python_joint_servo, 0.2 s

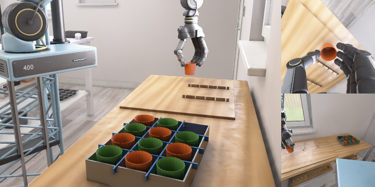R joints -79 39 -16 96 14 45 -10, 333 656 104, 1 3 -100, 39 92 3, 50, tips 0 -36 175, 30 34 178, 0 37 178, -30 34 178. Torso joints 544. Camera 1111 -466 356, -67 68 -29, 71 70 0
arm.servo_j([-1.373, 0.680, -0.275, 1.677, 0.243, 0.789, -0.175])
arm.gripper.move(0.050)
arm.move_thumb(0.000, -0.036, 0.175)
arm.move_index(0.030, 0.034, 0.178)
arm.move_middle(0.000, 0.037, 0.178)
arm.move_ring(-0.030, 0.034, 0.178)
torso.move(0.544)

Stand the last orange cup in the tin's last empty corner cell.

arm.servo_j([-1.366, 0.620, -0.301, 1.693, 0.237, 0.837, -0.202])
arm.gripper.move(0.034)
arm.move_thumb(0.000, -0.033, 0.175)
arm.move_middle(0.000, 0.033, 0.178)
arm.move_ring(-0.030, 0.033, 0.178)
